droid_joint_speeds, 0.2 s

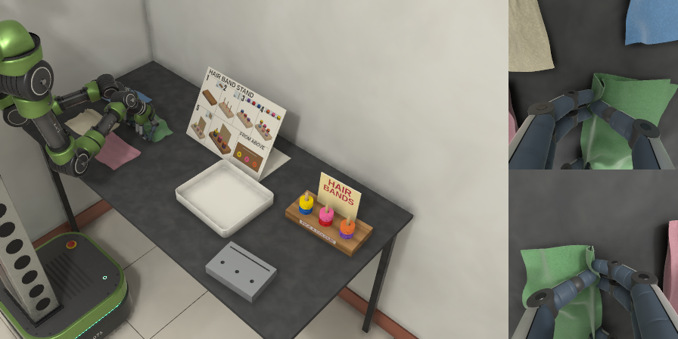R joints -22 4 95 -19 -60 -152, 543 -74 800, 5 0 -100, -100 5 -5, 0, tips 0 -5 142, 12 7 145, -12 7 145. L joints -23 7 91 -16 -58 -157, 556 47 800, 5 -1 -100, 100 -6 5, 0, tips 0 5 142, 12 -7 145, -12 -7 145. Torso joints 635. Base. Camera -388 -1565 2214, 52 50 -69, 69 -73 0

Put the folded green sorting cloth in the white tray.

[0.00, 0.00, 0.13, 0.02, -0.13, -0.05, 1.00, 0.000, 0.000, 0.000, 0.000, 0.000, 0.000, 0.000, 0.000, 0.000, 0.01, 0.01, 0.11, 0.02, -0.12, -0.05, 1.00, 0.000, 0.000, 0.000, 0.000, 0.000, 0.000, 0.000, 0.000, 0.000, 0.000, 0.000, 0.000, 0.00]
